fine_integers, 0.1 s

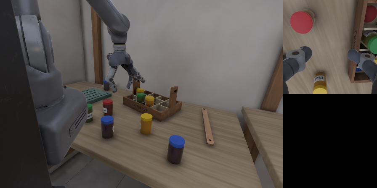R 463 -177 160, 5 -6 -100, 64 -76 7, 63, tips 0 -44 176, 30 124 157, 0 42 178, -30 124 158. Base. Camera -227 -222 364, 94 -8 -33, -7 -100 5
46349,-17740,16035,28843,10580,386,6339,0,-4428,17568,3034,12393,15711,0,4241,17801,-3034,12359,15805,0,0,0

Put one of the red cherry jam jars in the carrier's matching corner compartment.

45340,-12641,15526,29057,10228,348,6363,0,-4421,17573,3034,12493,15711,0,4219,17803,-3034,12493,15672,-3,0,3
